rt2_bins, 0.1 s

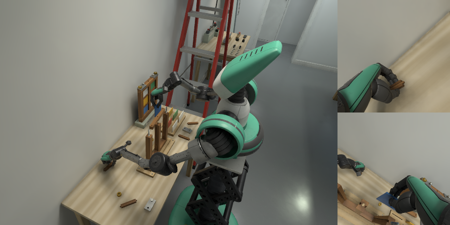R 445 -55 368, -5 9 -99, 100 5 -5, 0, tips 15 39 124, 25 54 125, 6 54 125, -10 42 56, -22 42 51. L 627 213 15, 1 0 -100, -99 12 -1, 13, tips 15 -32 124, 23 -59 126, 6 -60 125, -10 -42 56, -22 -42 51. Base. Camera -33 886 1158, 30 -72 -62, -90 -43 5

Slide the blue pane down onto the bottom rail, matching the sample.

0 120 143 134 127 128 128 254 128 128 128 128 128 128 128 128 128 128 128 128 128 128 128 128 128 128 128 128 128 254 128 128 128 128 128 128 128 128 128 128 128 128 128 128 128 128 128 128
